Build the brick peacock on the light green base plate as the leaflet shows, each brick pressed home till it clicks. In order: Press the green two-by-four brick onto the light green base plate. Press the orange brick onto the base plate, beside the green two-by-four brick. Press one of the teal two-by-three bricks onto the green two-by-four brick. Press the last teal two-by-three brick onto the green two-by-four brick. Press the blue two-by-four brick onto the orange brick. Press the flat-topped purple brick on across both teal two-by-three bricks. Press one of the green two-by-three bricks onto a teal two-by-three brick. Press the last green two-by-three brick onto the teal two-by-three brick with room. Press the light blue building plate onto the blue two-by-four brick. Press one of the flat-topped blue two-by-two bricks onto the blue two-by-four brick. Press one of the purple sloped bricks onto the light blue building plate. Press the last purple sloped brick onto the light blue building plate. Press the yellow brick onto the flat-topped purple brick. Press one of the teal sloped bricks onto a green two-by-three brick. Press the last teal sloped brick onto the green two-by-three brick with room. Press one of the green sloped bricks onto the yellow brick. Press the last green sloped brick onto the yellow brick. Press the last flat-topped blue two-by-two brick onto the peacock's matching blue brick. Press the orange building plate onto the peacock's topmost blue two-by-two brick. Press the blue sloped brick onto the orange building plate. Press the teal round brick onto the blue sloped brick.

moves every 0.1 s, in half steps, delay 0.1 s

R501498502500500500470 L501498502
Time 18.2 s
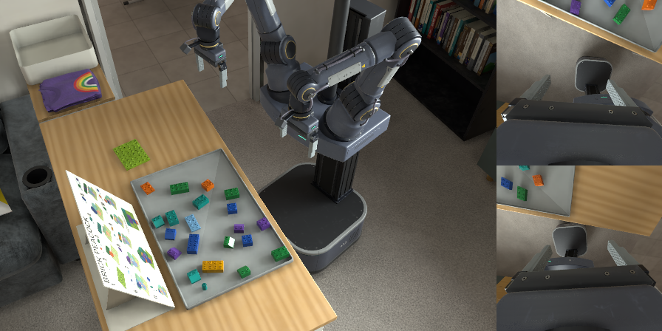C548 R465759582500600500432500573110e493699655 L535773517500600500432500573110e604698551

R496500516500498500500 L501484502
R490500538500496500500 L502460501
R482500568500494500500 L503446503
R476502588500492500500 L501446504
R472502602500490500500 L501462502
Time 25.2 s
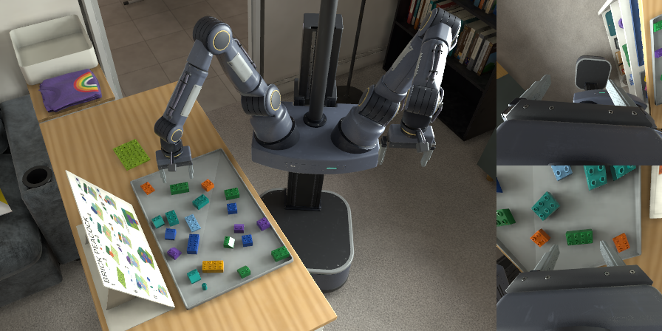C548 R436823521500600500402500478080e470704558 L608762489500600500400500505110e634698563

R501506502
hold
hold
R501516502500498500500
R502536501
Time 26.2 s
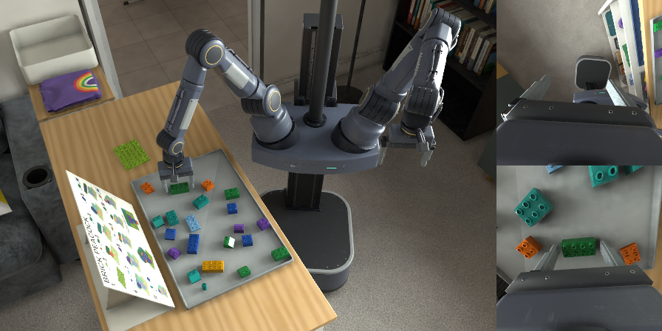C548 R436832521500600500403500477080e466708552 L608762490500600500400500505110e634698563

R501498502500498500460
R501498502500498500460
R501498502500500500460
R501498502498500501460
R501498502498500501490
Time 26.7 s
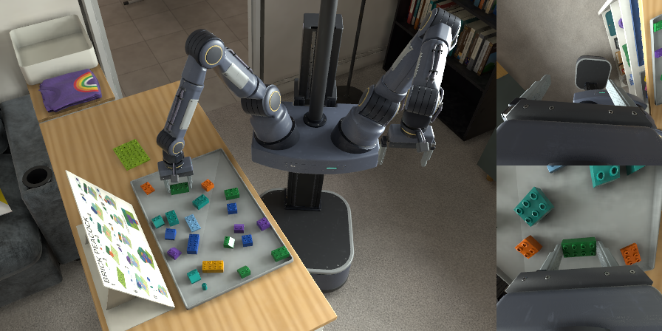C548 R436832521500600500403500476063e466708552 L608762490500600500400500505110e634698563

R501498502500500500490
R502498501500500500490
R501500502
R501500502
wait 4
R501476502
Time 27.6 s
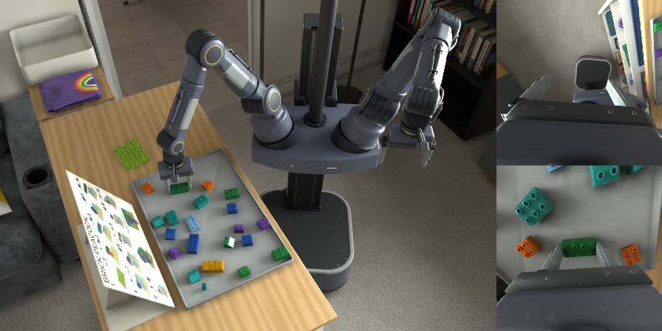C548 R436832521500600500403500476063e466708552 L608762490500600500400500505110e634698563

R497452503500504500500
R485446513500510500500
R471456523500518500500
R456468534500528500500
R445478539500534500500
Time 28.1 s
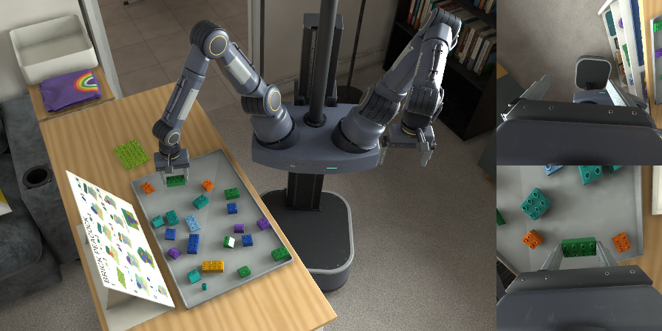C548 R430821525500600500401500489063e469704560 L608762490500600500400500505110e634698563

R440484543500536500500
R438486545500538500500
R436488546500538500500
R436492546501538502500
R436496546501538502500
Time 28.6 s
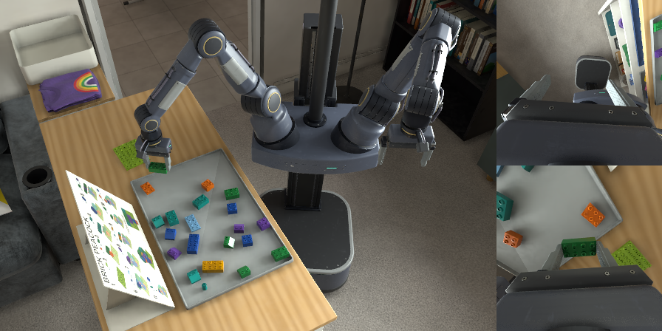C548 R415818535500600500402500520063e466706560 L608762489500600500400500505110e634698563

R438498545500538500500
R436500546500538500500
R438502545500538500500
R438506545500538500500
R438508545501538502500
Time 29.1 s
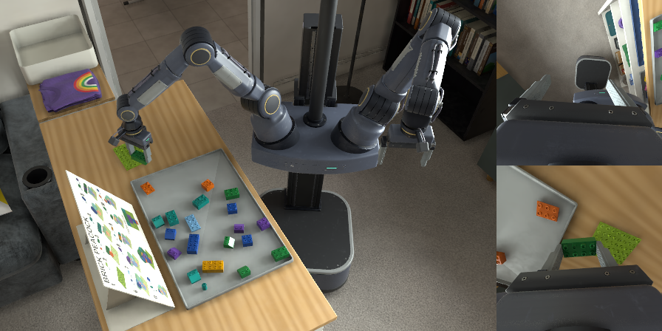C548 R398818547501600500415500553063e457713556 L608762489500600500400500505110e634698563

R436512546501538502500
R440514545500536500500
R445520541498534501500
R456524534499528502500
R473528522501518502500
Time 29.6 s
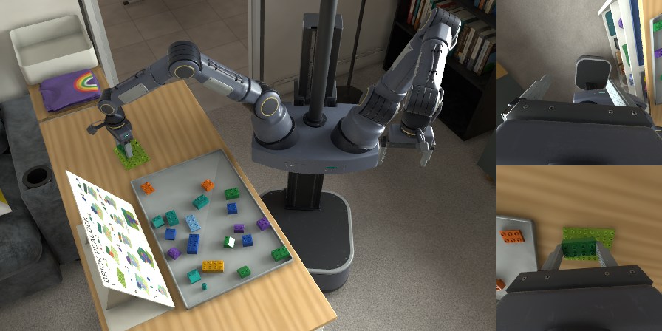C548 R380824558500600500440500580063e446723555 L607762490500600500400500505110e634698563

R489530512
R497518503500502500500
R501504502
hold
hold
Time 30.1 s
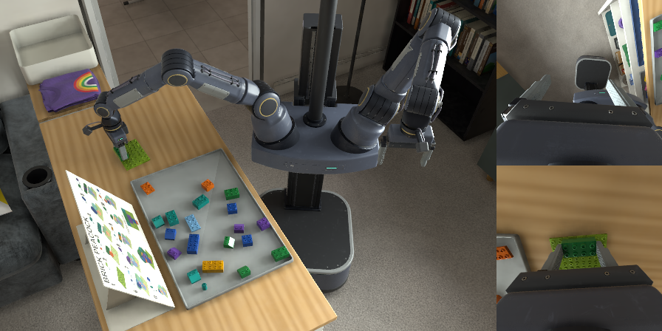C548 R378828559500600500443500582063e444727554 L607762490500600500400500505110e634698563

hold
hold
hold
R502496501
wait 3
R505504503
R507510502
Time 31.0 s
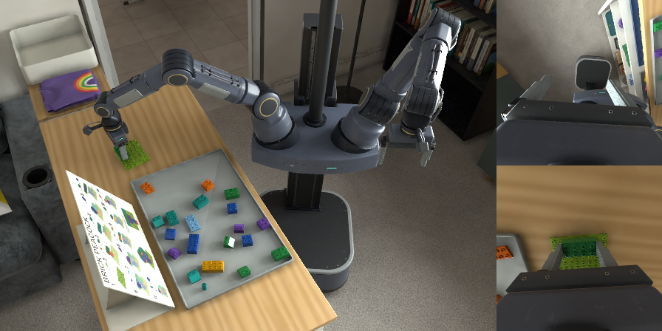C548 R378828559500600500442500582063e444727554 L607762490500600500400500505110e634698563

R507510502
R502506501
R502504501
R502502501
R502502501
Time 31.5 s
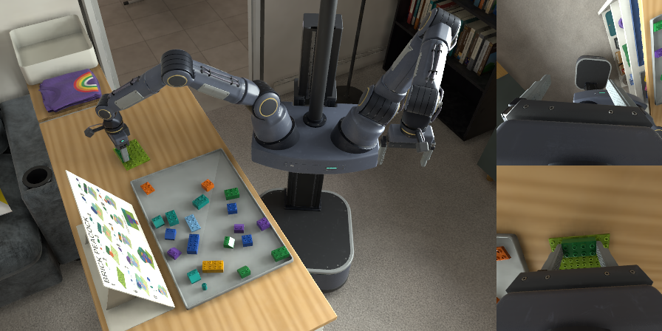C548 R379831559500600500442500582063e443727554 L607762490500600500400500505110e634698563

R501504502
R501506502
R501512502
R502522501
R502532501501500498500
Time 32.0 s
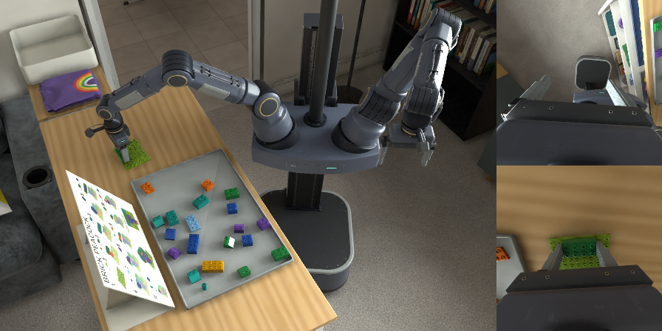C548 R379831559500600500442500582063e443728554 L608762490500600500400500505110e634698563

R502534501
hold
hold
hold
R502512501
R502502501500502500512
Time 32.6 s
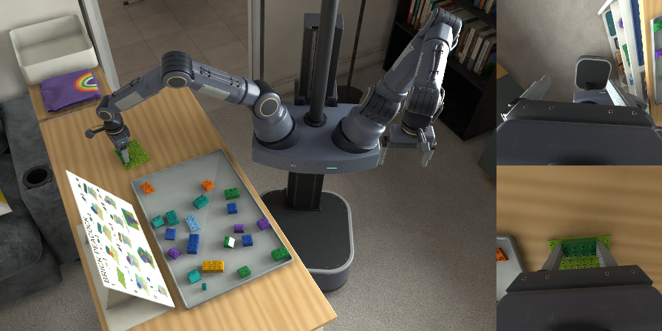C548 R379832559500600500442500582063e442729554 L608762490500600500400500505110e634698563

R502498501
R501498502500500500500
hold
hold
R502498501
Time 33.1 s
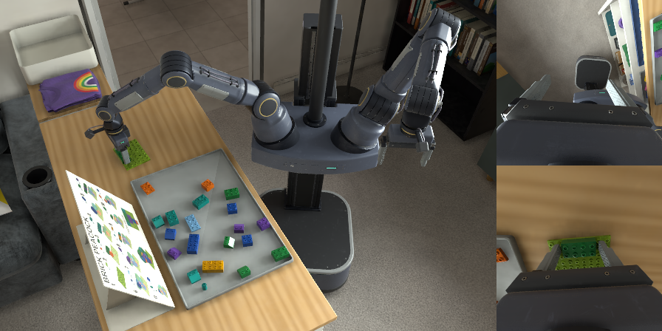C548 R379832559500600500443500582075e442728554 L607762490500600500400500505110e634698563

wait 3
R506474500500500500474
R515452496
R543452483500498500500
R571464473500496500500
R591474463500494500500
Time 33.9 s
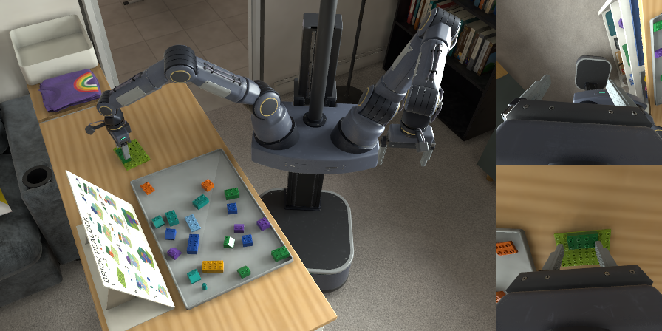C548 R387824556500600500441500581049e451719555 L608762490500600500400500505110e634698563

R598480459500494500500e566444504
R606484456500494500500
R608488456500494500500
R606492456500494500500
R607496454499494498500
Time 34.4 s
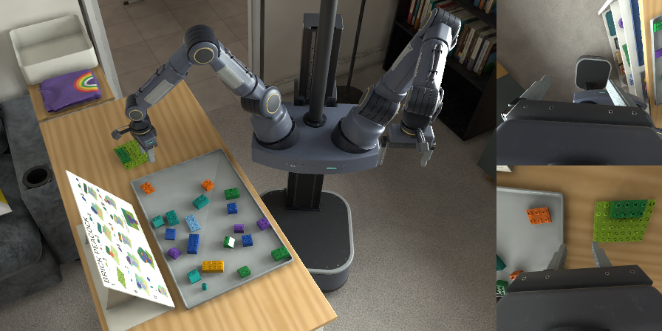C548 R412820545499600500437500578049e468705559 L608762489500600500400500505110e634698563

R606500456499494498500
R604502457500494500500
R606506456500492500500
R606510456499492498500
R602514458499494498500
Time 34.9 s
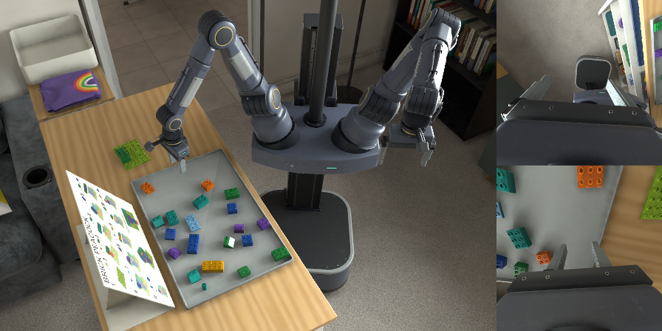C548 R443822532500600500432500573049e476700566 L608762490500600500400500505110e634698563

R596516459499496498500
R578516467500496500500
R554512478
R529506492
R510500499
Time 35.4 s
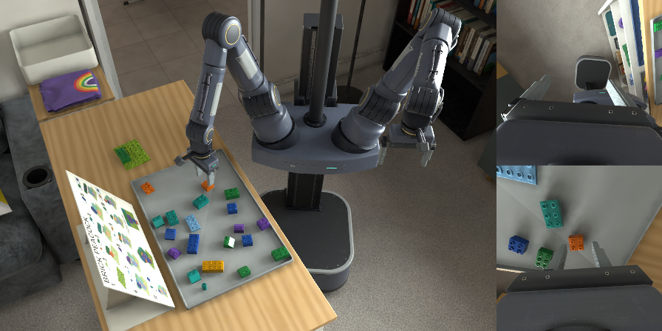C548 R461825525499600500430499571049e478700562 L608762489500600500400500505110e634698563

hold
hold
hold
hold
R498500501
hold
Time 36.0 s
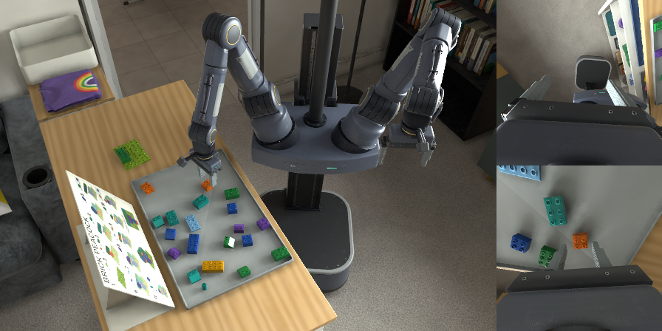C548 R461825525500600500430500571049e478700561 L608762489500600500400500505110e634698563

R499500502
hold
hold
hold
R501514502
R499530504
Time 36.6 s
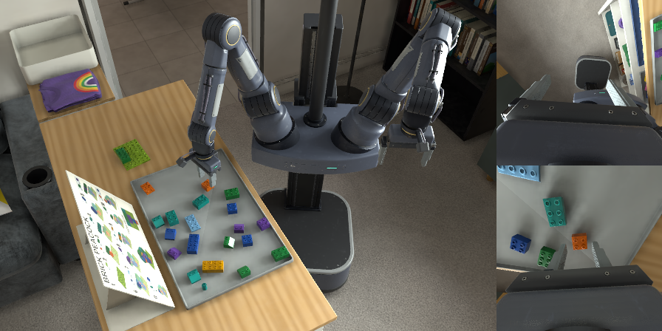C548 R461826524500600500430500571049e478700560 L608762490500600500400500505110e634698563

R499532504500502500500
R499526504
R501514504
hold
hold
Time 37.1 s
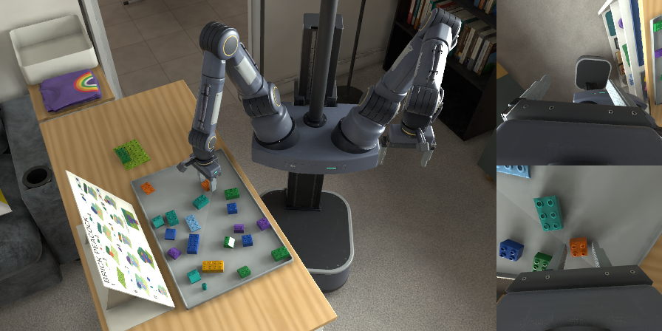C548 R461832525500600500431500572049e477702553 L608762490500600500400500505110e634698563

R501498502500500500460
R501498502500500500460
R500498500500500500460
R501498502500500500460
R501500502
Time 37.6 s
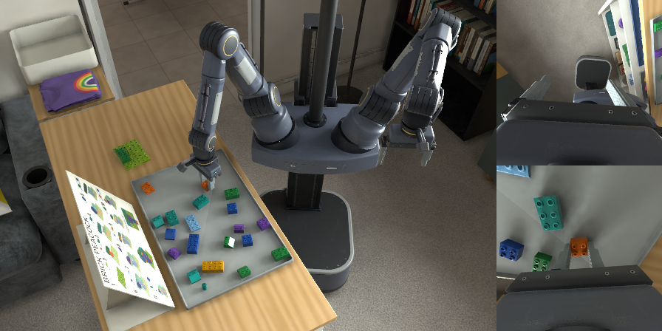C548 R461832525500600500431500572031e477702553 L608762490500600500400500505110e634698563

hold
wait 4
R498476501
R495454504
R482448516
R460456526500502500500
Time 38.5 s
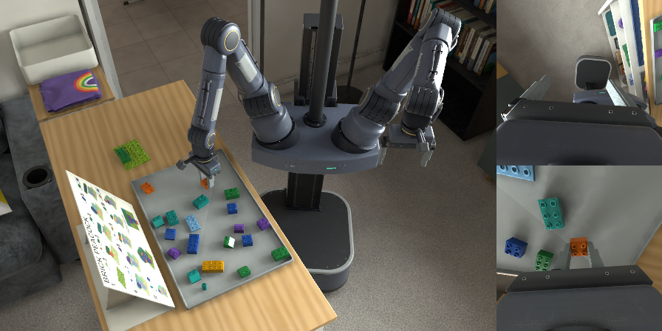C548 R459825526500600500431500572031e478700563 L608762490500600500400500505110e634698563

R437468539500504500500
R419476551500506500500
R410482556500506500500
R408486556500506500500
R408490556500506500500
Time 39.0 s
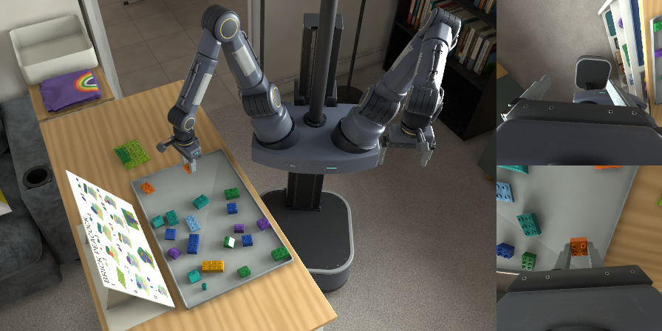C548 R438819538501600500434501575031e476699570 L608762490500600500400500505110e634698563

R408494556501506502500
R408498556501504502500
R409502558501504502500
R410506556500506500500
R408510556500506500500
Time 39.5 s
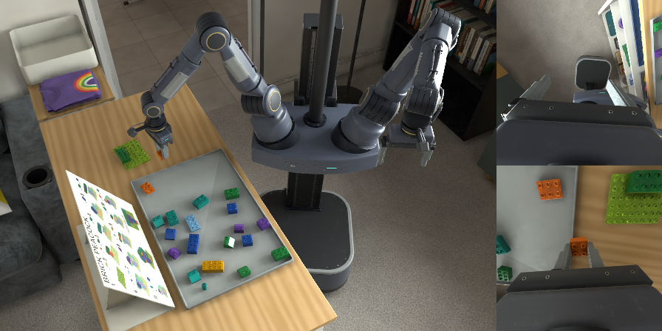C548 R415818551500600500438500578031e467705561 L608762490500600500400500505110e634698563

R408514556501504502500
R414518554501504502500
R426524547501506502500
R442530538
R465532523
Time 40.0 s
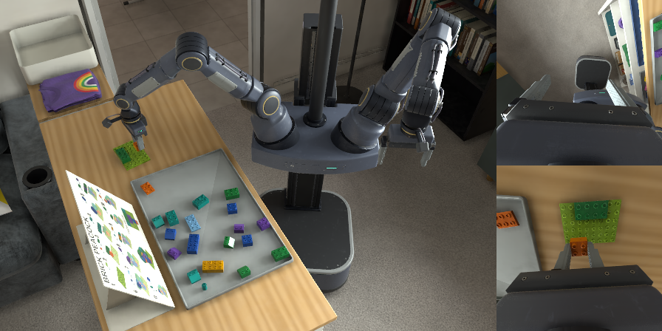C548 R391825565500600500442500581031e452718556 L607762490500600500400500505110e634698563

R486532510
R499518502
hold
R502498501
hold
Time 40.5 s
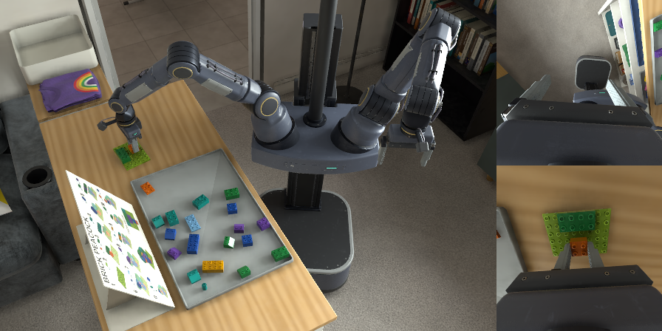C548 R389829566500600500442500581031e448721555 L608762490500600500400500505110e634698563

hold
hold
hold
R504496501
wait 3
R501502502500502500500
R501504504
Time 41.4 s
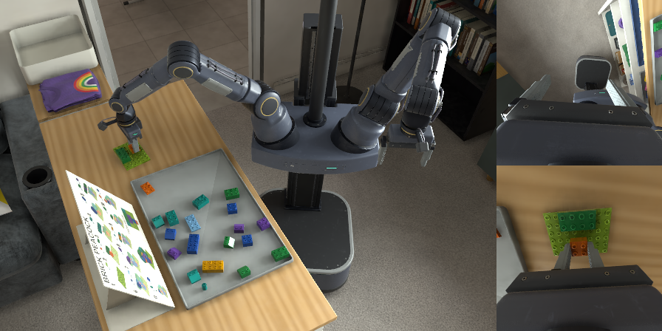C548 R389829566500600500442500581031e448721555 L608762490500600500400500505110e634698563

R503506503
R502504501
R502504501
R501504502
R501504502
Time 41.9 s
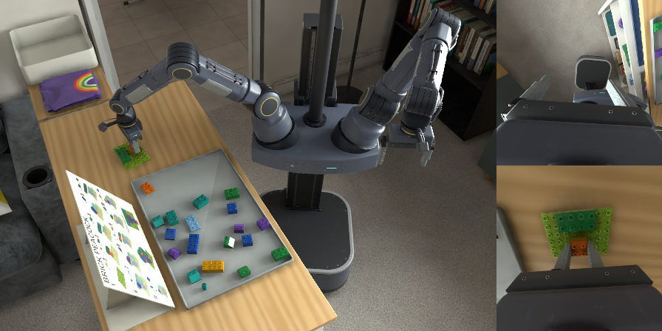C548 R389831567500600500442500582031e448722555 L608762490500600500400500505110e634698563

R500502500
R502506501
R502512501
R502516501499500498500
R502520501
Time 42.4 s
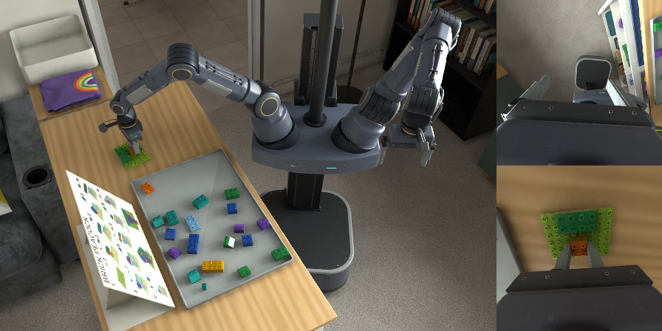C548 R389832567500600500442500582031e447722555 L608762490500600500400500505110e634698563

hold
R502518501
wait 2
R502508501
R502500501500500500512
hold
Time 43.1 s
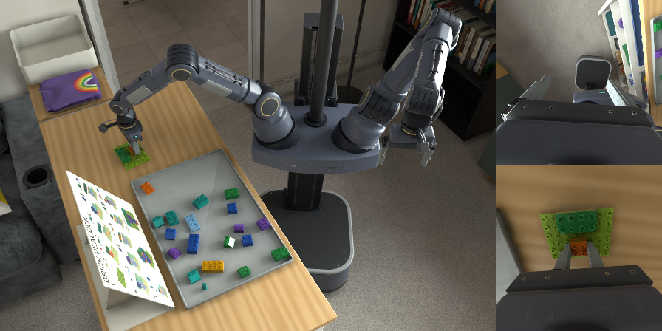C548 R389832567500600500442500582031e447722555 L608762490500600500400500505110e634698563

hold
R502498501
hold
hold
hold
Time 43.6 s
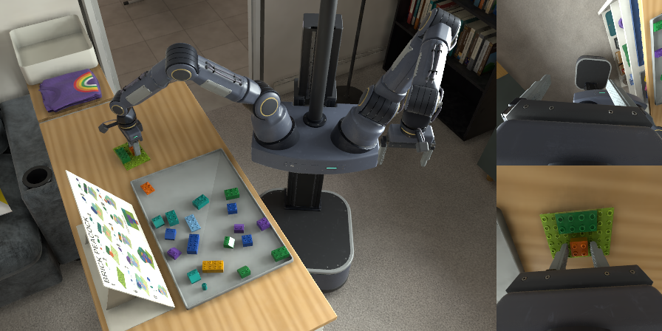C548 R389832567500600500442500582043e447722555 L608762490500600500400500505110e634698563

R503476497500500500522e511490495
R509454489e526476495
R524452462498502501500
R540464436500504500500
R549472417500506500500
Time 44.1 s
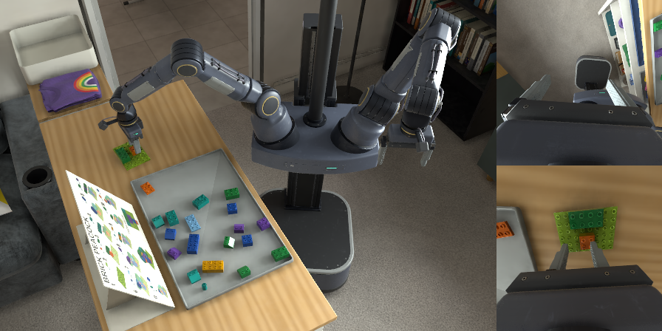C548 R394824559500600500443500582043e454716553 L608762490500600500400500505110e634698563

R553478405500506500500
R557484402500506500500
R561488401500506500500
R559492402499506498500
R557496402499506498500
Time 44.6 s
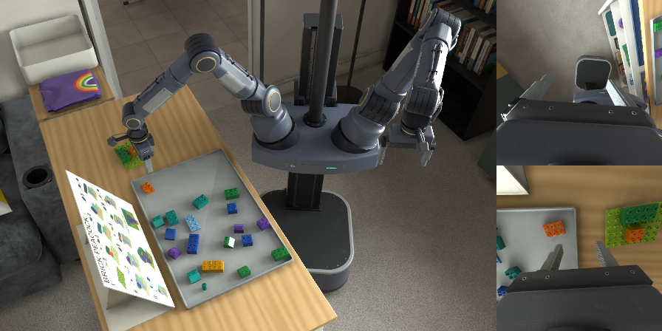C548 R410820530500600500449500586065e466710548 L608762489500600500400500505110e634698563

R559500402500506500500
R555504405500506500500
R557508402498506501500
R559512402498506501500e532514447
R557514404
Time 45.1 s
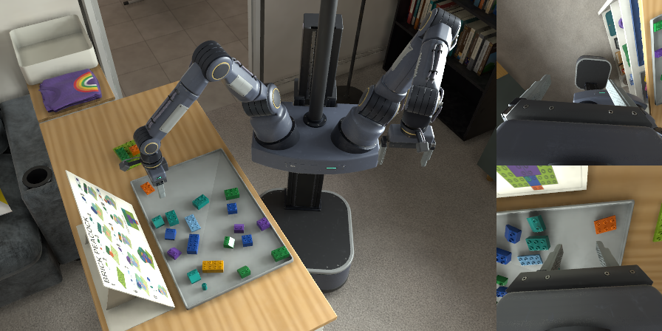C548 R424822506500600500453500588065e474711537 L608762490500600500400500505110e634698563

R553516410499504498500
R542514429499504498500
R531512449500504500500
R515506475
hold
